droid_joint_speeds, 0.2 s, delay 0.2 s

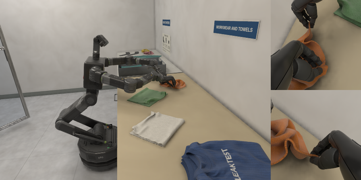R joints 88 36 -82 83 20 -47 69, 750 -169 852, 51 3 -86, 86 4 51, 0, tips 15 36 125, 20 52 126, 4 50 127, -13 47 122, -28 49 110. L joints 98 13 -89 57 97 -49 -14, 680 -21 828, 4 -6 -100, -59 81 -7, 4, tips 16 -34 125, 23 -52 126, 3 -54 126, -13 -48 122, -28 -49 109. Torso joints 166. Base. Camera 261 -1694 1458, 8 92 -37, 99 -11 -6

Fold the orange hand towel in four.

[0.14, 0.06, 0.05, 0.20, 0.16, -0.09, -0.11, 1.00, 0.000, 0.000, 0.000, 0.000, 0.000, 0.000, 0.000, 0.000, 0.000, 0.000, 0.000, 0.000, 0.000, 0.000, 0.000, 0.17, 0.41, 0.00, 0.47, 0.14, 0.10, 0.08, 1.00, 0.000, 0.000, 0.000, 0.000, 0.000, 0.000, 0.000, 0.000, 0.000, 0.000, 0.000, 0.000, 0.000, 0.000, 0.000, -0.005, 0.000, 0.000, 0.00]
